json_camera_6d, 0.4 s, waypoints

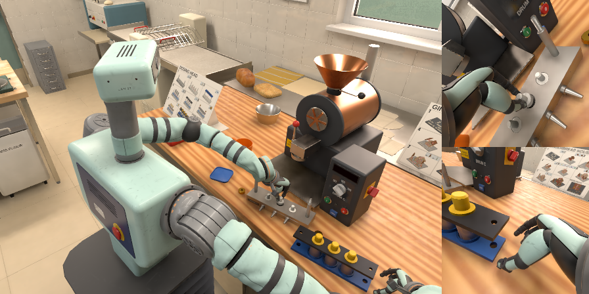R 468 400 878, -42 50 76, 62 -46 64, 37, tips 13 5 105, 12 73 106, 6 37 62. L 226 192 1135, 1 82 58, -84 32 -44, 1, tips 12 -28 105, 13 -48 106, 5 -37 56. Base. Camera 870, -1 -82 -57
{"right": {"position": [0.468, 0.400, 0.878], "rotation": [-0.667, -0.736, 0.117, 0.615, -0.455, 0.644], "gripper": 0.037, "thumb": [0.013, 0.005, 0.105], "index": [0.012, 0.073, 0.106], "middle": [0.006, 0.037, 0.062]}, "left": {"position": [0.226, 0.192, 1.135], "rotation": [0.541, 0.478, -0.691, -0.841, 0.320, -0.437], "gripper": 0.001, "thumb": [0.012, -0.028, 0.105], "index": [0.013, -0.048, 0.106], "middle": [0.005, -0.037, 0.056]}, "base": [0.000, 0.000, 0.000]}

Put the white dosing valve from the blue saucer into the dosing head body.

{"right": {"position": [0.468, 0.400, 0.878], "rotation": [-0.667, -0.736, 0.117, 0.615, -0.455, 0.644], "gripper": 0.037, "thumb": [0.013, 0.006, 0.105], "index": [0.013, 0.074, 0.106], "middle": [0.006, 0.037, 0.062]}, "left": {"position": [0.224, 0.194, 1.135], "rotation": [0.541, 0.478, -0.692, -0.841, 0.319, -0.437], "gripper": 0.000, "thumb": [0.013, -0.036, 0.103], "index": [0.014, -0.041, 0.104], "middle": [0.005, -0.037, 0.056]}, "base": [0.000, 0.000, 0.000]}
